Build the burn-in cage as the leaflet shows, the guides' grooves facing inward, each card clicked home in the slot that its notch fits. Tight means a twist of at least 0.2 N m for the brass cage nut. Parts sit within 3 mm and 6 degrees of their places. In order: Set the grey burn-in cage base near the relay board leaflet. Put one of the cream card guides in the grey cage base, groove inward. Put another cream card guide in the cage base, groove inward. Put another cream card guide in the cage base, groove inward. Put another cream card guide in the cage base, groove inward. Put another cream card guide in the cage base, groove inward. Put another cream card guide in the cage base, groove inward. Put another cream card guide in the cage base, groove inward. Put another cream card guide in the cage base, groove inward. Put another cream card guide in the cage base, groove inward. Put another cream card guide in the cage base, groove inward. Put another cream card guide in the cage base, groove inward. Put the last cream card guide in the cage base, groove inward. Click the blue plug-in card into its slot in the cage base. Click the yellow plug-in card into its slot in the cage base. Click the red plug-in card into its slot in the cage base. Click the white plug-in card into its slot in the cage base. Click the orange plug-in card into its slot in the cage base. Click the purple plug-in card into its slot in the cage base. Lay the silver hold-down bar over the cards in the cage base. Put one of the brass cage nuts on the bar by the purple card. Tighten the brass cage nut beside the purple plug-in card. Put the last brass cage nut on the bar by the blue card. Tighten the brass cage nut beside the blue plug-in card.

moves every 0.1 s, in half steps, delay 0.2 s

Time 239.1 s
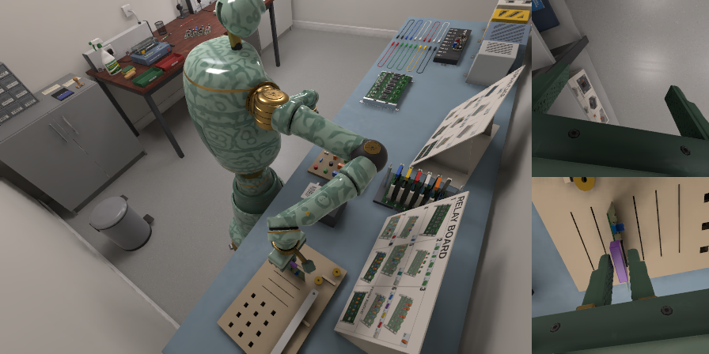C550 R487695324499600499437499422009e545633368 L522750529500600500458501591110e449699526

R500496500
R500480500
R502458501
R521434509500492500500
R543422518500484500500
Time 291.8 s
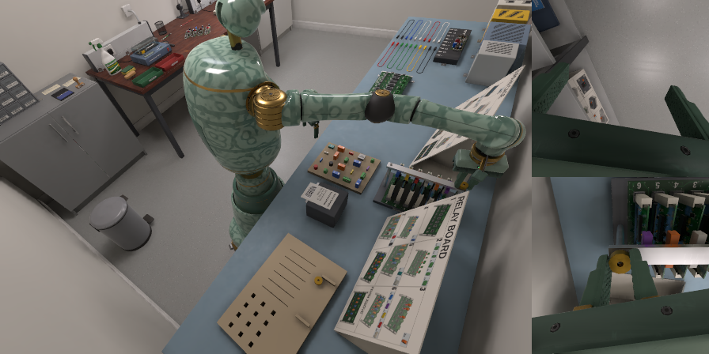C550 R623684372500600500416500554022e562628411 L522750529500600500458501591110e449698526

R500498500500612498500
R502498500498612499500
R502498500498612500500
R500498500500610498500
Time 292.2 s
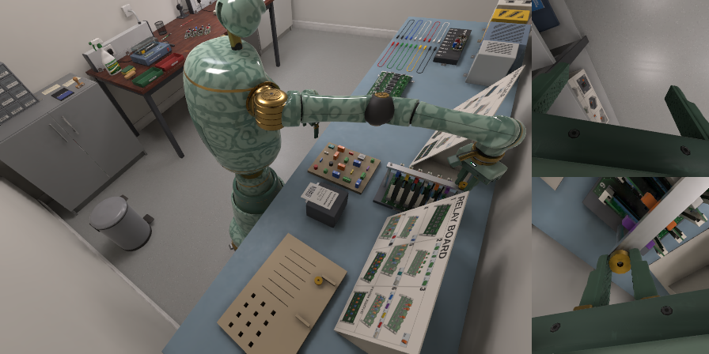C550 R623684372499600500492500600022e561630410 L522750529500600500458501591110e449698526

R500498500500610498500
R500498500500612498500
R500498500500604498500
R500498502500566500500
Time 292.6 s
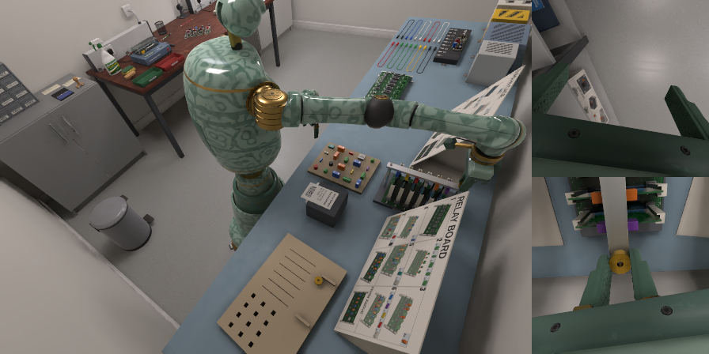C550 R623684372499600500567501574022e561632410 L522750529500600500458501591110e449698526

hold
R500498502498504500500
hold
hold
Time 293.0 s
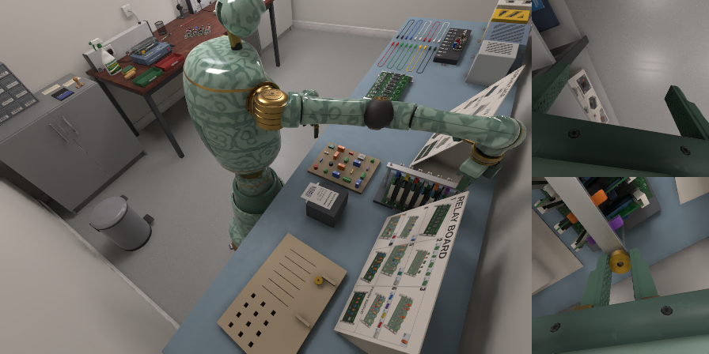C550 R623684372499600500581501559022e561632410 L522750529500600500458501591110e449698526

R500498500500500500500
hold
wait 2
R500498502500482500510
R502498501500462500500
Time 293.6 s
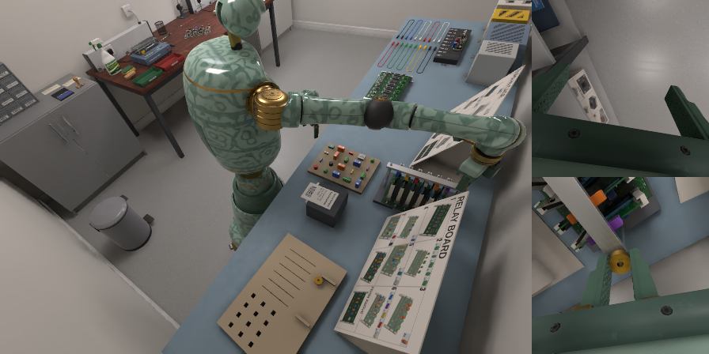C550 R623684372499600500580501559022e561632410 L522750529500600500458501591110e449698526

R502498501500432500500
R502498500500406500500
R502498500500394500500
R500500500500392500500
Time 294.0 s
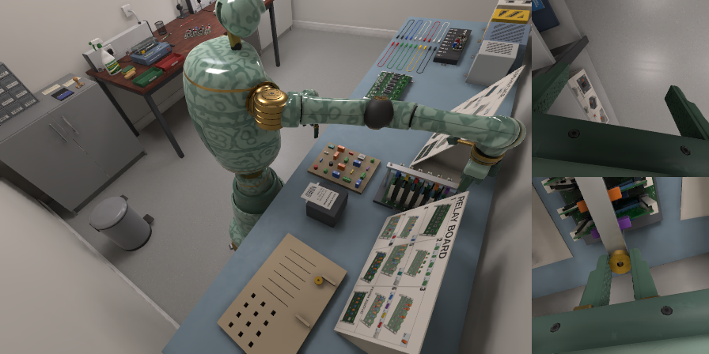C550 R623684372500600500547501588032e561632410 L522750529500600500458501591110e449698526

R498500500498392500500
R498498500500394500500
R498498500500394500500
R498500499500394500500
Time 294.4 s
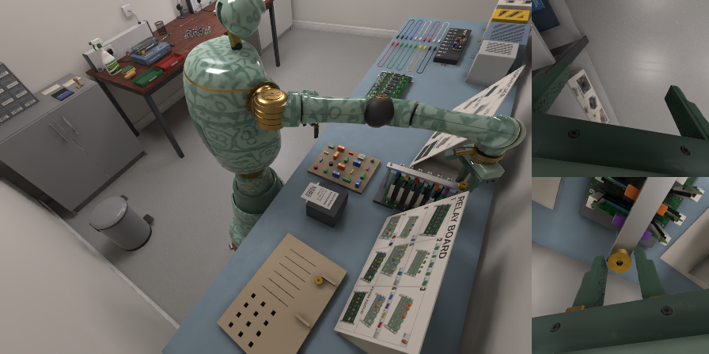C550 R623684373500600500461500592032e561630410 L522750529500600500458501591110e449698526

R500500500498394500500
R500498500498394500500
R498498500500394502500
R498498500500394502500
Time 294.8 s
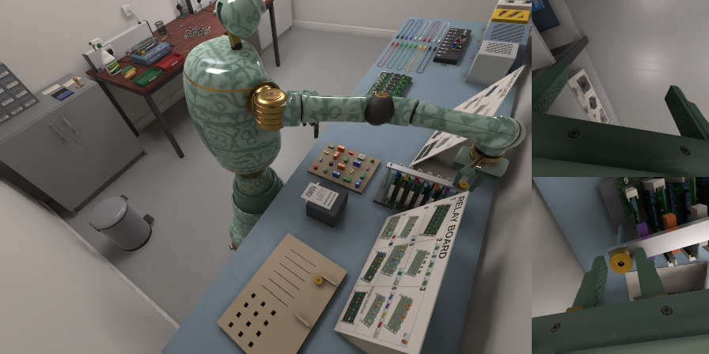C550 R623684372500600499407500538032e562629411 L522750529500600500458501591110e449698526

R500498500500394500500
R498500500500394500500
R498500500500394500500
R498498500500396500500
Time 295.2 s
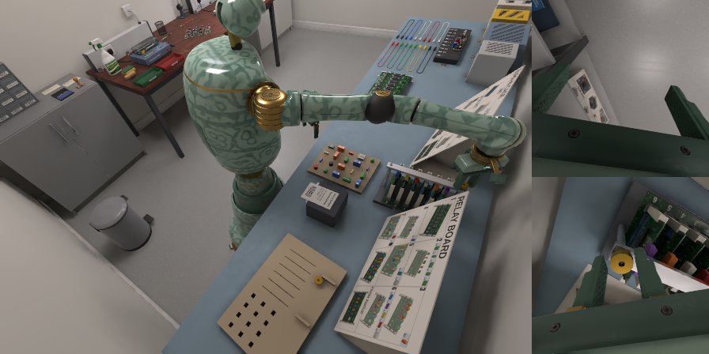C550 R623684373500600500408499461032e562628411 L522750529500600500458501591110e449698526

R500498500500394500500
R500498498500394500500
R498500499500394500500
R498498500500394500500
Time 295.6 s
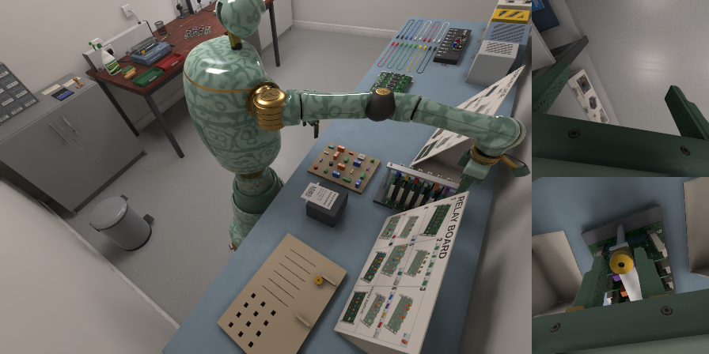C550 R623684372500600500453500412032e562626411 L522750529500600500458501591110e449698526

R500498502500394502500
R500498500500394502500
R498500499500394500500e502482500
R498498499500394500500
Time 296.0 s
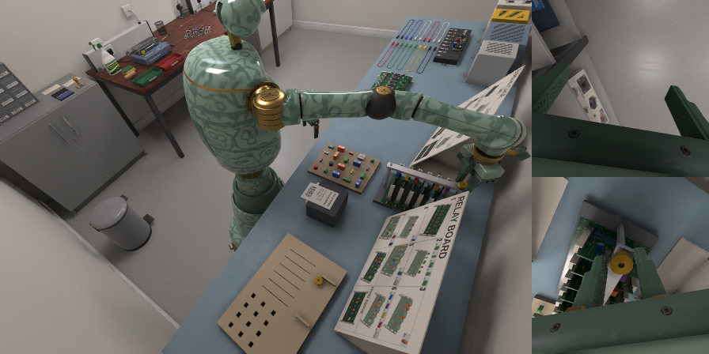C550 R623684372499600500538500408032e562624410 L522750529500600500458501591110e449698526

R498498500500394500500
R498498500500402500500
R498500500500438500500
hold
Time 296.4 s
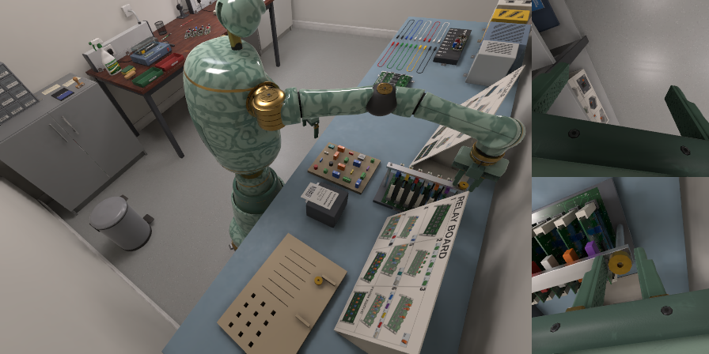C550 R623684373500600499587500451032e562620410 L522750529500600500458501591110e449699526

hold
hold
R500498498500542500468
R500498500500586500500
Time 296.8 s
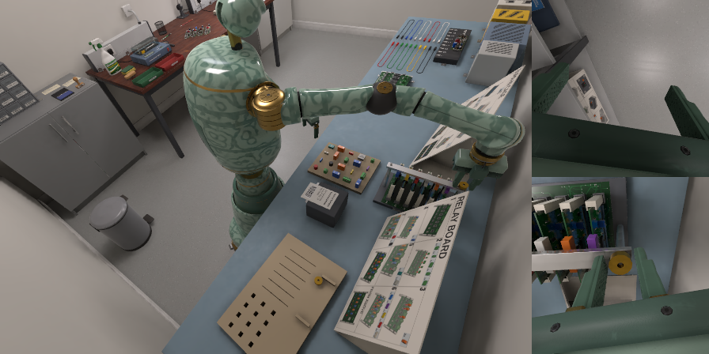C550 R623684373500600499592500460032e562620411 L522750529500600500458501591110e449699526

R500500500500604500500
R500500500500604500500
R500500500500604498500
R500500500500604498500
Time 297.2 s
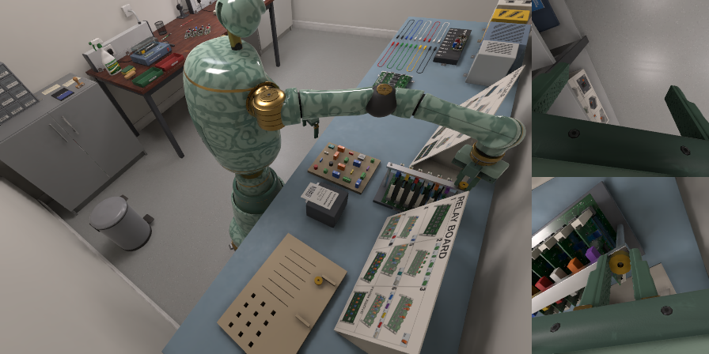C550 R623684373499600500537500407022e562623410 L522750529500600500458501591110e449699526

R500500500500604500500
R500498500500604500500
R500498500500604500500
R500498500500600500500
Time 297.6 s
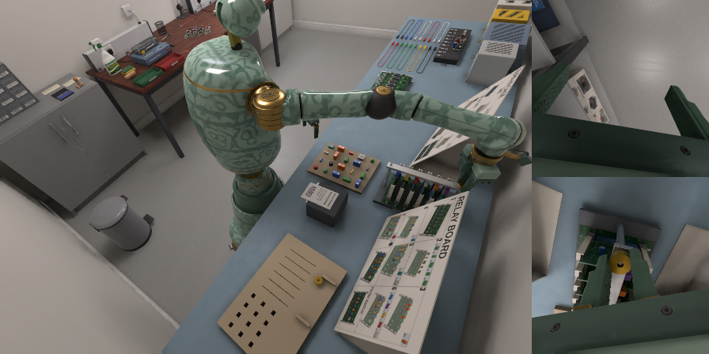C550 R623684372499600500470500404022e562625411 L522750529500600500458501591110e449699526

R500498500500576500500
R500498500500550500500
R500498500500536500500
R500498500500534500500
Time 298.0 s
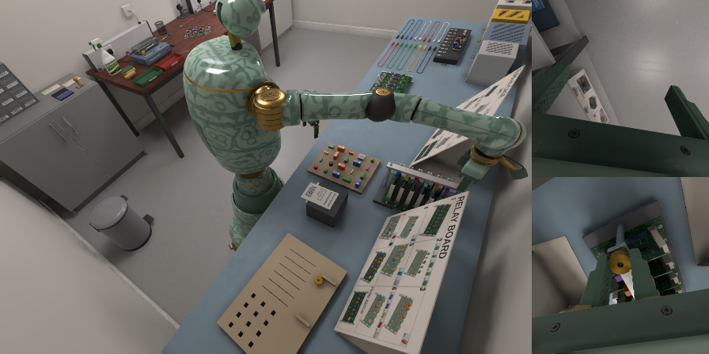C550 R623684372500600500424500436022e562626411 L522750529500600500458501591110e449699526

R500498500498534500500
R500498500498538499500
R500498500500562498500
R500498500500588500500
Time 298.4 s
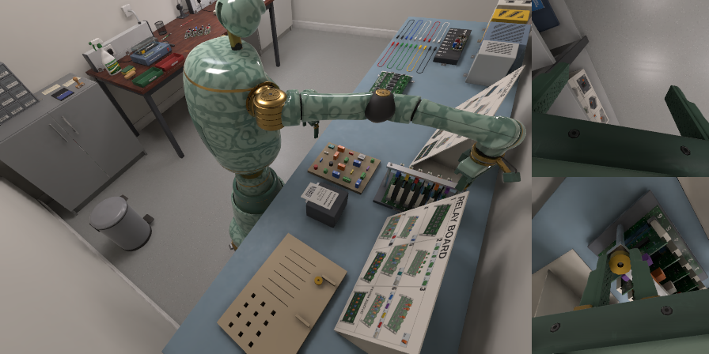C550 R623684372500600500407500463022e562627411 L522750529500600500458501591110e449699526

R500498500500602500500
R502498500500604500500
R502498500500604498500
R502498500500598498500
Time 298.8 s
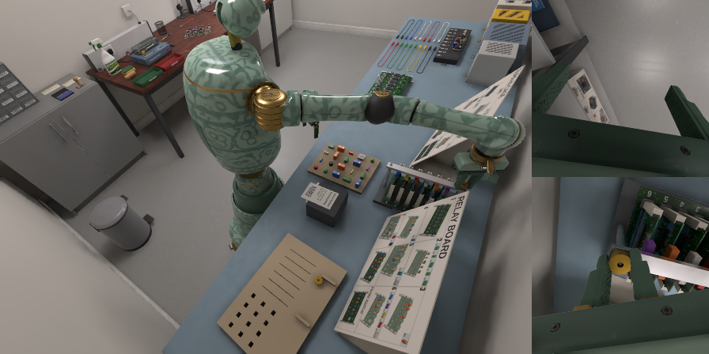C550 R623684372500600500404500527022e562629411 L522750529500600500458501591110e449699526

R502498500500568498500
R502498500500538498500
R502498500500522498500
R502498500500518498500
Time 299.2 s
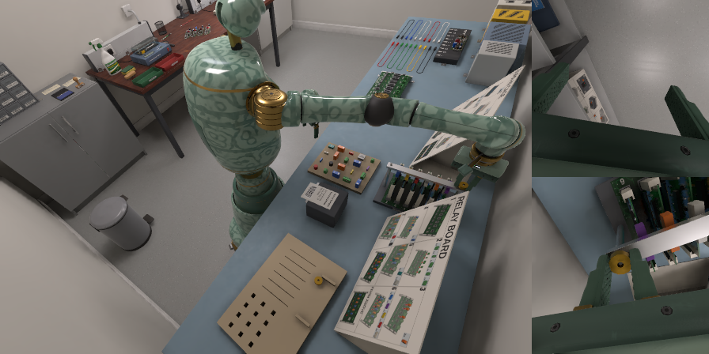C550 R623684372499600500431500573022e561630411 L522750529500600500458501591110e449699526

R502498500500516498500
R502498500500518498500
R502498500500530498500
R502498500500544498500
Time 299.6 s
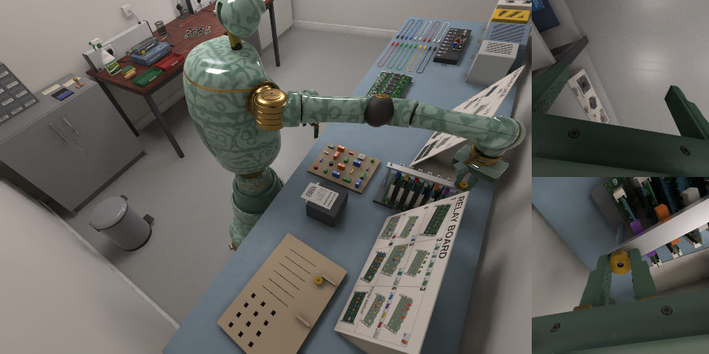C550 R623684372499600500443500582022e561631410 L522750529500600500458501591110e449699526

R502498500500550498500
R502498500500552498500
R502498500498554499500
R502498500498550499500
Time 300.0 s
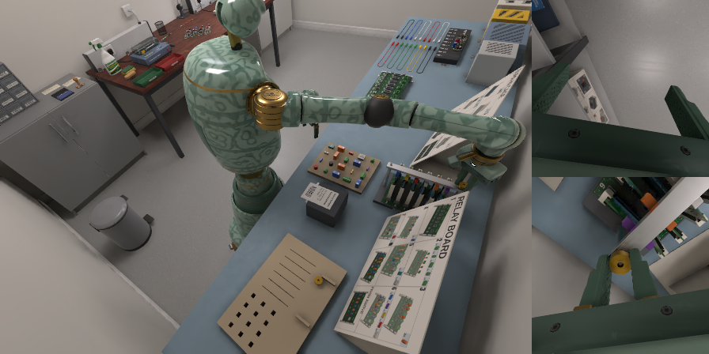C550 R623684372499600500477500597022e561631410 L522750529500600500458501591110e449699526

R502498500500538498500
R502498500500526498500
R502498500500518498500
R502498500500516498500
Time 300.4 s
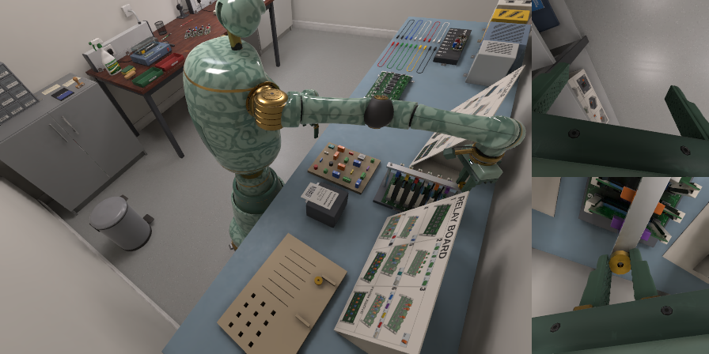C550 R623684372499600500501500600022e561632410 L522750529500600500458501591110e449699526

R502498500500516498500
R502498500500520498500
R502498500500532498500
R502498500500544498500
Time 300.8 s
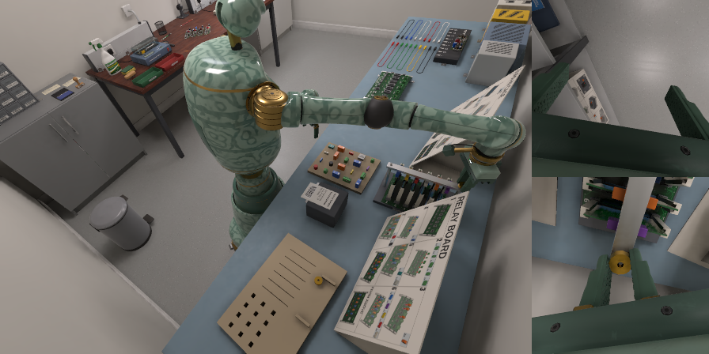C550 R623684372499600500514500599022e561632410 L522750529500600500458501591110e449699526

R502498500500550498500
R502498500498550499500
R500500500500498500500
hold
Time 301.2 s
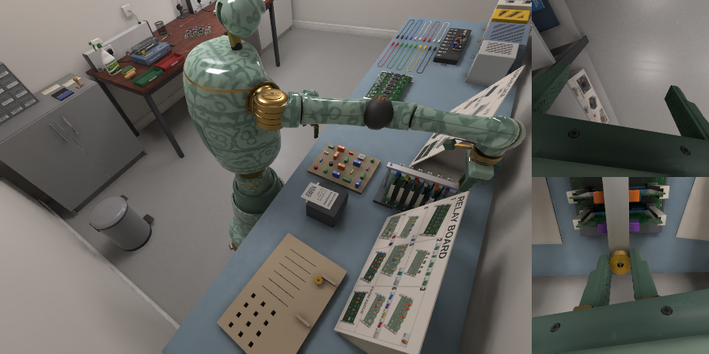C550 R623684372499600499548501588022e561633410 L522750529500600500458501591110e449699526

hold
hold
hold
R500500500500518500500
R500500500500536500500
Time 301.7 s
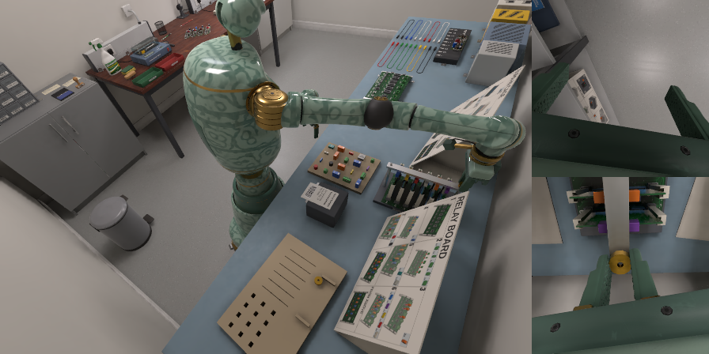C550 R623684372499600500538501592022e561632410 L522750529500600500458501591110e449699526

R500500500500542500500
R500500500500540500500
R500500500500534500500
R500500500500526500500
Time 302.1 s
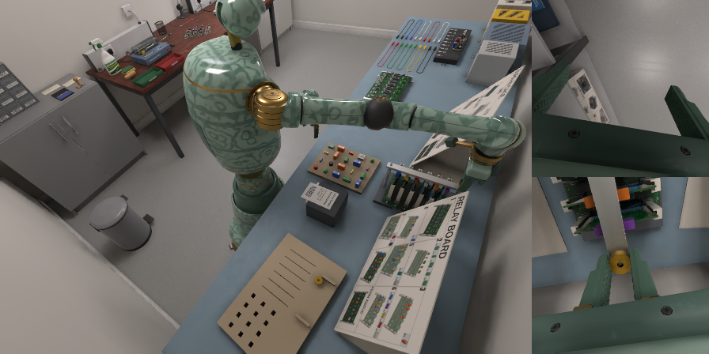C550 R623684372499600500561501579022e561633409 L522750529500600500458501591110e449699526

hold
hold
hold
hold
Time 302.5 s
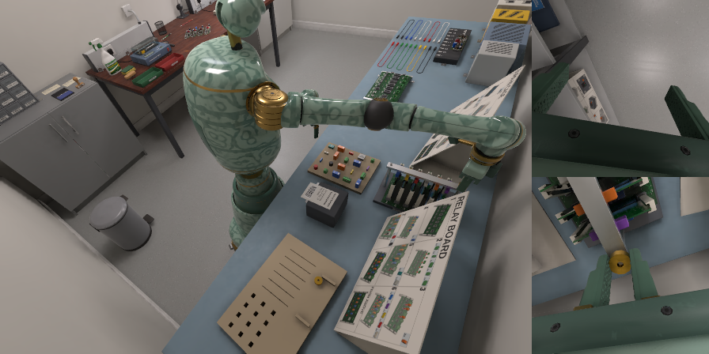C550 R623684372499600500569501573022e561633409 L522750529500600500458501591110e449699526

hold
R500500500500504498520
hold
R498498500500502500500
hold
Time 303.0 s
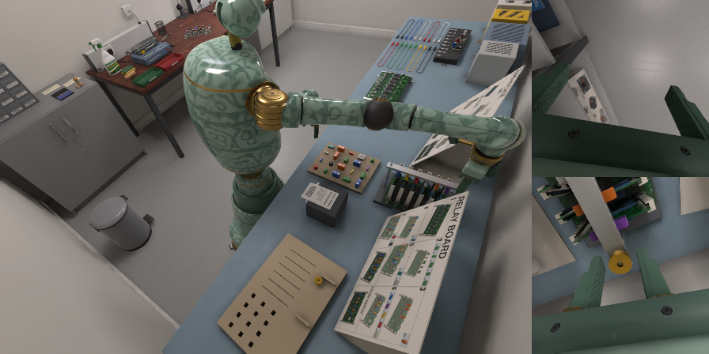C550 R623684373500600500570501572042e561633410 L522750529500600500458501591110e449699526

R498486499
R500464500
R498436499500494500500
R491412496500484500500
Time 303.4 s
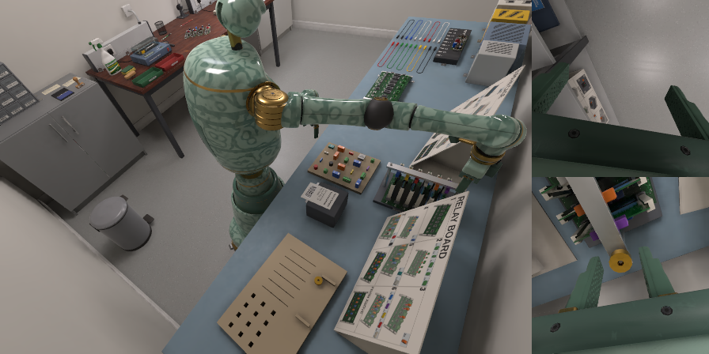C550 R623681372499600500570501572042e561631410 L522750529500600500458501591110e449699526

R474404488500474500500
R454406478500468500500
R433422469500464500500
R414448459500464500500
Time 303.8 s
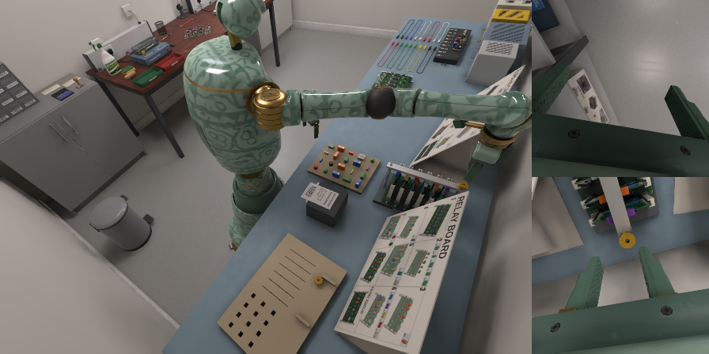C550 R618662370500600500557500582042e562622413 L522750529500600500458501591110e449699526

R401474454500464502500e497462538
R395494449499464502500e496466528
R393508449499464502500e496472517
R396518451499466502500
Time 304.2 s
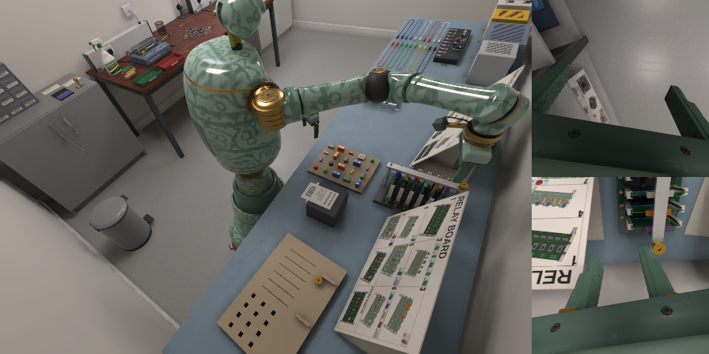C550 R599654360501600500533500594042e561614421 L522750529500600500458501591110e449699526

R396528451499464502500
R398534450500464502500
R398538450500464502500
R400538450499464502500
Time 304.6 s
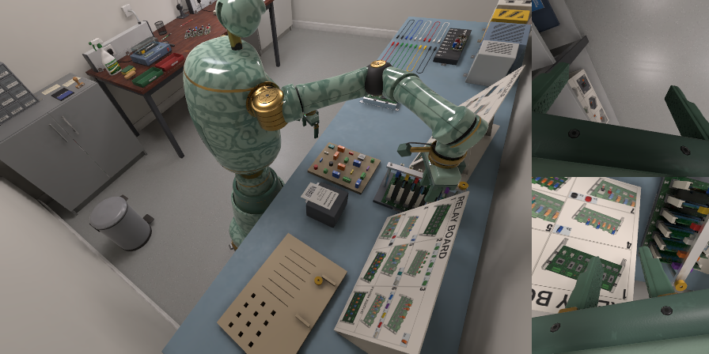C550 R574660349501600500504500600042e561611421 L522750529500600500458501591110e449699526

R400542450499464502500
R402544451499466502500e497488453
R402544451498466500500e495488444
R403546453498464500500
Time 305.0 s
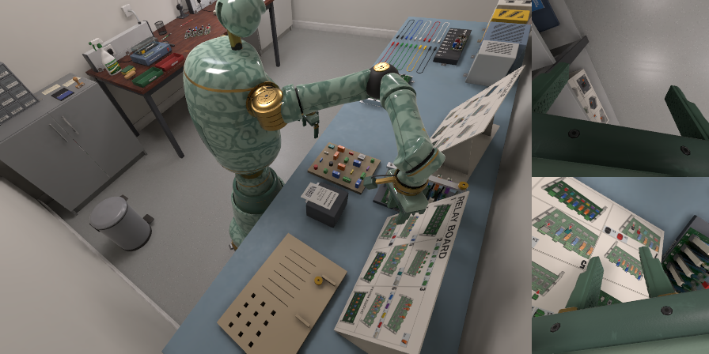C550 R554669339501600500478500598042e561608412 L522750529500600499458501591110e449698526

R404548453499464502500
R406548452499464502500
R404550453500464500500
R407552454500466500500
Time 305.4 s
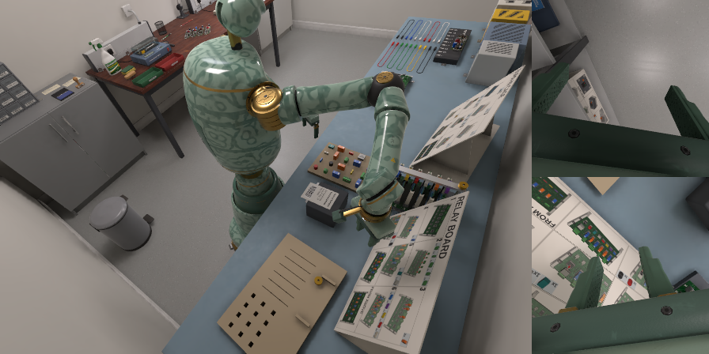C550 R533680329500600500453500588042e558608397 L522750529500600499458501591110e449698526

R409556456498466500500
R414560459498464500500
R423560463498466500500
R437560468498472500500
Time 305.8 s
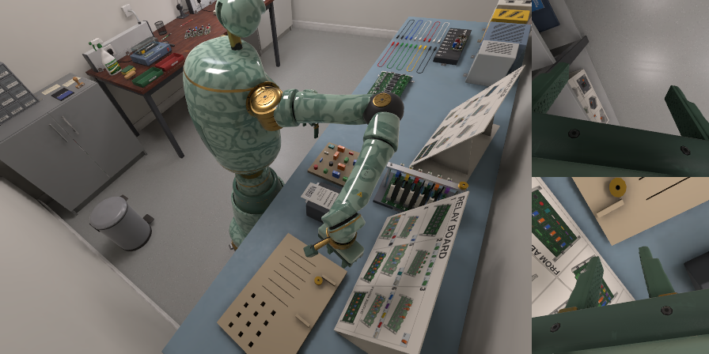C550 R517691321501600501434500575042e552610379 L522750529500600499458501591110e449698526

R456554478498478500500
R477542489498488500500
R493526496500494500500
R498510499
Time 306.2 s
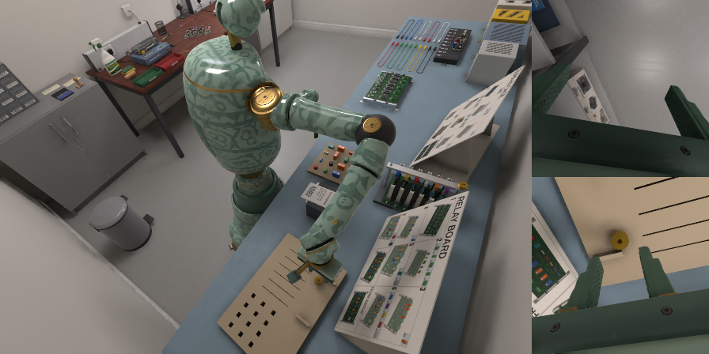C550 R507702316501600501423500564042e545615368 L522750529500600500458501591110e449698526

hold
hold
hold
R502514500
R501530498498502500500
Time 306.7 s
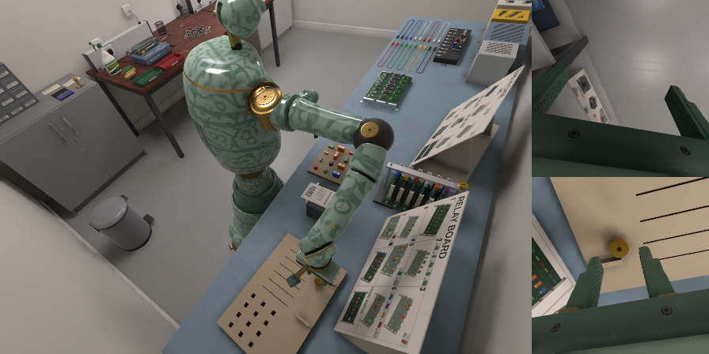C550 R506704316501600501422500563042e545615367 L522750529500600500458501591110e449698526

R500536500
R500532500
R500524500
R500516500
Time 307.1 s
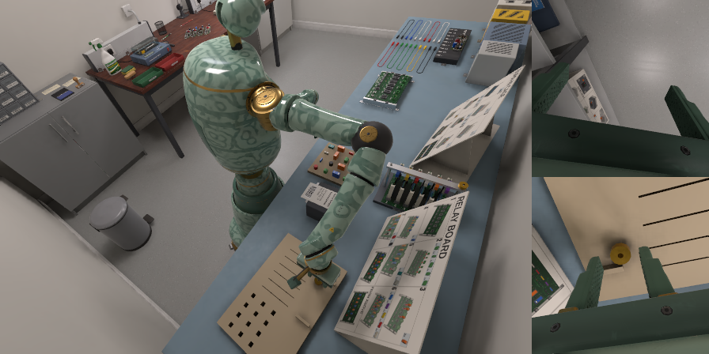C550 R507710316500600500423500564042e543617365 L522750529500600500458501591110e449698526

hold
hold
hold
R500500500500500500460
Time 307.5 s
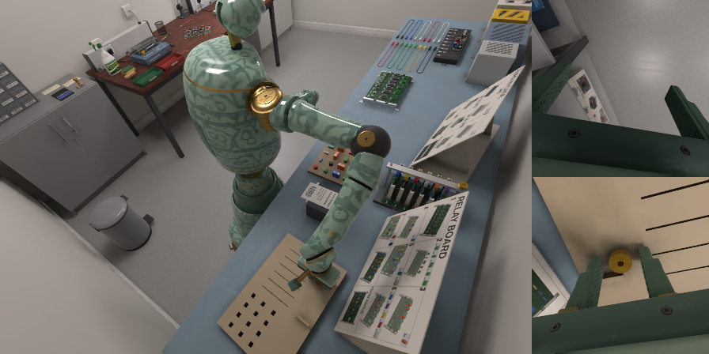C550 R507713316500600500423500564042e543618365 L522750529500600500458501591110e449698526

R500500500500500500460
R498500500500500500470
hold
hold
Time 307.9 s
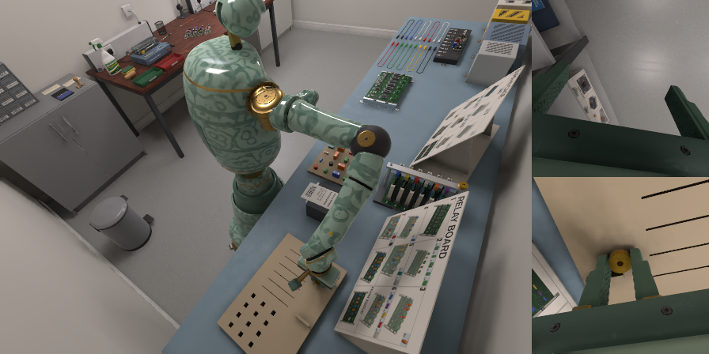C550 R507713316500600500423500564024e543618365 L522750529500600500458501591110e449698526

hold
R500478500500484500500
R503456503500468500500
R515440519500452500500
R530436538500440500500
R546442555500432500500e531444562
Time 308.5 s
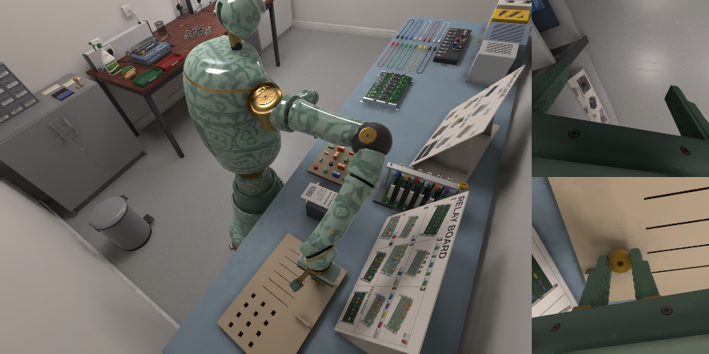C550 R508705317500600500411500546024e545614368 L522750529500600500458501591110e449698526

R555452567502428500500
R561460574502428501500
R561462576500426502500
R561466576500426500500
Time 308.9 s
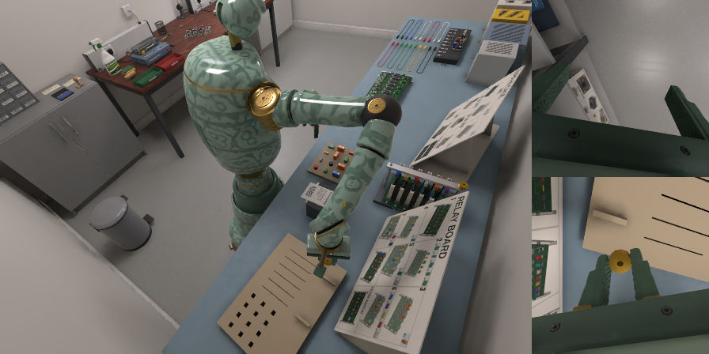C550 R517695328500600500400500502024e552602384 L522750529500600500458501591110e449699526

R563468575502426500500
R563470575502428500500
R561470576502428500500
R562472578500426500500
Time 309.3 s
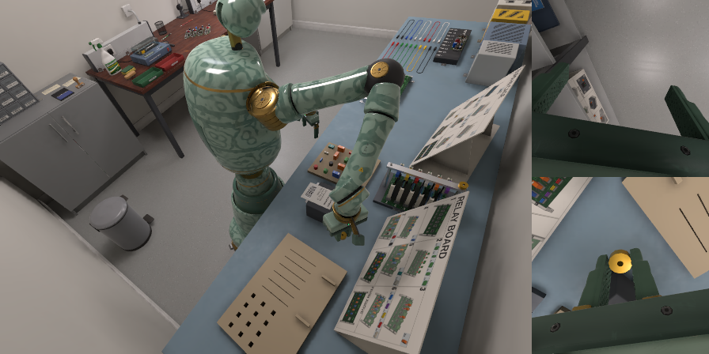C550 R533687346500600500417500444024e555592403 L522750529500600500458501591110e449699526

R564472577500426500500
R563472575502428500500
R563474575502428500500e471460569
R563474575500428500500
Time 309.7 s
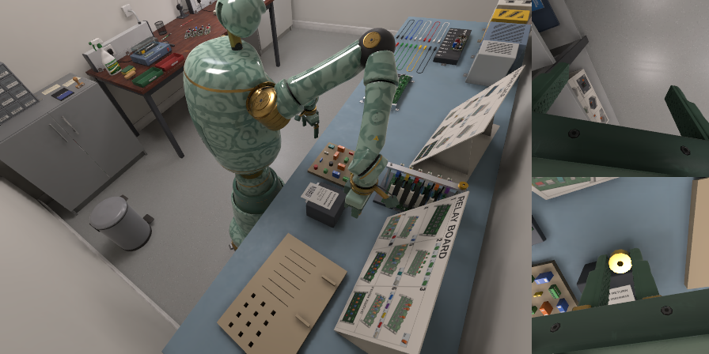C550 R545682361500600499452499412024e551583422 L522750529500600500458501591110e449699526

R563474575500428500500
R564476577502426500500
R563478575502426500500
R565478575502428500500
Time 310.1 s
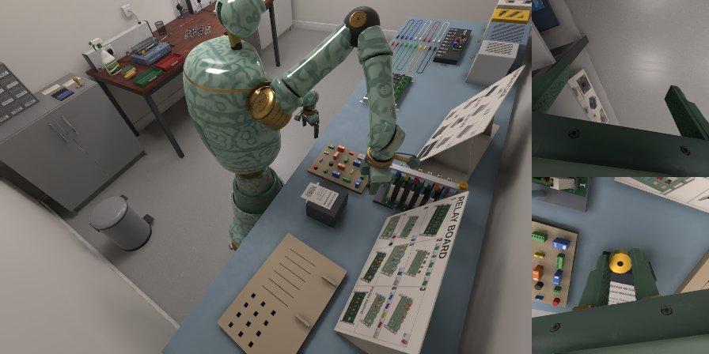C550 R559677377499600499505499400024e545577435 L522750529500600500458501591110e449698526

R563482575502430500500
R557488569500436500500
R549494558500446500500
R534504541502466500500
